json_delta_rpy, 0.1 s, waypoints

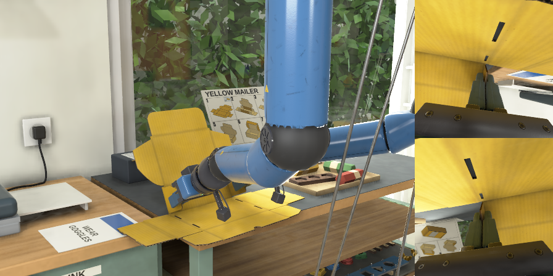R 523 -103 907, 82 -1 -57, 1 100 0, 6. L 525 106 907, 82 0 -57, 0 100 0, 6. Base. Camera -390 766 1283, 76 -63 -19, -64 -77 -1

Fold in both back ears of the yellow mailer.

{"right": {"position": {"x": 0.7, "y": -1.1, "z": -2.3}, "rotation": {"roll": 0.2, "pitch": 0.9, "yaw": 0.0}, "grip": 0.45}, "left": {"position": {"x": 0.4, "y": -0.1, "z": -3.0}, "rotation": {"roll": 0.4, "pitch": 0.7, "yaw": 0.2}, "grip": 0.43}, "base": {"forward": 0.0, "left": -0.3, "turn_left": 0.0}}
